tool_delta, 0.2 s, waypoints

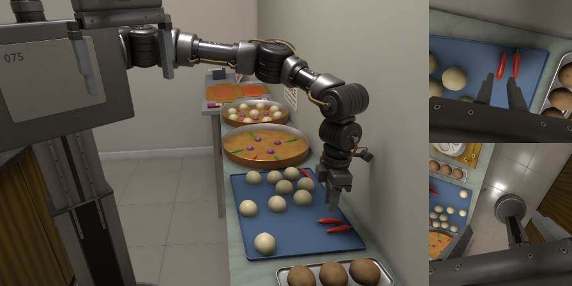R -130 91 436, 0 100 0, -81 0 -59, 110. L 284 504 639, 0 100 0, -4 0 -100, 25. Base. Camera 578, -3 43 90, 100 6 0

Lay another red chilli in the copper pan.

R500500500 L499500513500500499500 B500500500
